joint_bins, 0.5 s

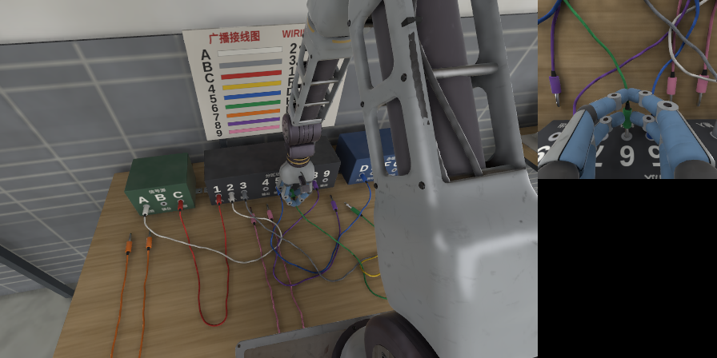R joints -2 40 120 -1 21 -89, 704 19 51, -3 -1 -100, -4 100 0, 0, tips 18 -3 146, 18 6 147, -18 10 144, -18 -11 144. Torso joints 486. Base. Head -10 47. Camera 251 176 637, 67 -12 -73, -17 -99 0

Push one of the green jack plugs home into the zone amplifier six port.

129 133 112 131 137 125 1 128 128 128 128 128 128 128 128 128 128 128 128 128 128 128 128 128 128
